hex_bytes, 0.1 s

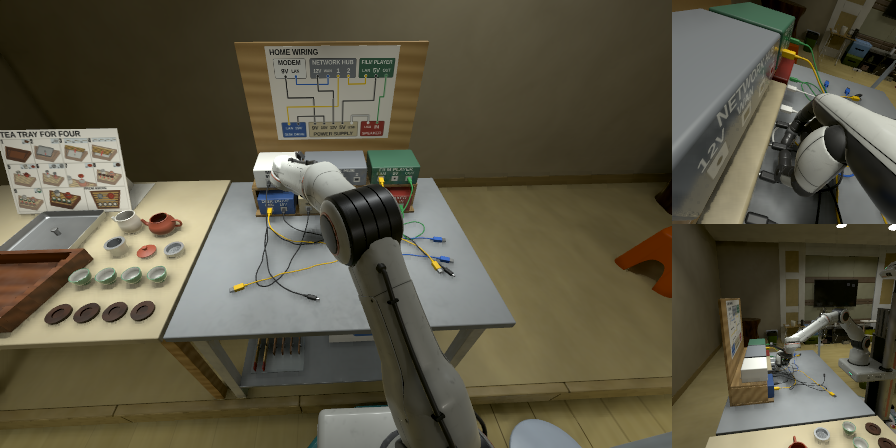R 2 623 741, 0 94 35, 100 2 -6, 0, tips 22 53 154, 26 80 157, 9 64 89, -15 60 80, -31 60 73. Base. Head -2 42. Camera 651, 0 67 74, 100 0 0

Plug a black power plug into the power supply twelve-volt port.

8117FE800800800800FFF800800800800800800800800800800800800800800800800800800800800
